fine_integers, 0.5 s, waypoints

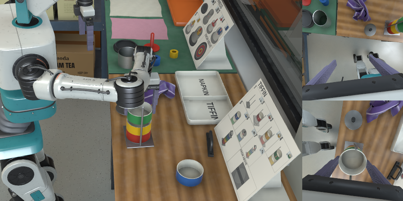R 445 -154 139, 0 0 -100, 98 -19 0, 99. L 320 200 280, 0 0 -100, 0 -100 0, 128. Base. Camera -53 -1406 1222, 32 73 -61, 93 -35 7
44491,-15423,13886,24198,20000,-30,9909,31991,20010,28016,31415,4,-2,12800,0,0,0

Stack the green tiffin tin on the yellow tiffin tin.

44491,-15417,12157,24191,19981,-6,11609,31976,20010,28017,31416,1,-1,12800,0,-1,0
